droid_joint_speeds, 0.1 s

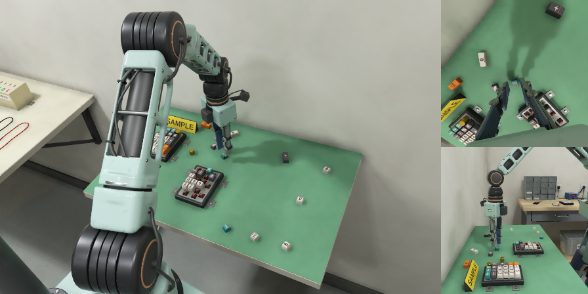R joints -21 49 -2 86 3 44 39, 563 191 47, 1 0 -100, -36 -93 -1, 29. Torso joints 429. Base. Camera -105 -338 847, 57 46 -69, 55 -83 -10

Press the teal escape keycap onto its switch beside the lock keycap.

[0.00, 0.00, 0.00, 0.00, 0.00, 0.00, 0.00, 0.79, 0.000, 0.000, 0.000, 0.00]
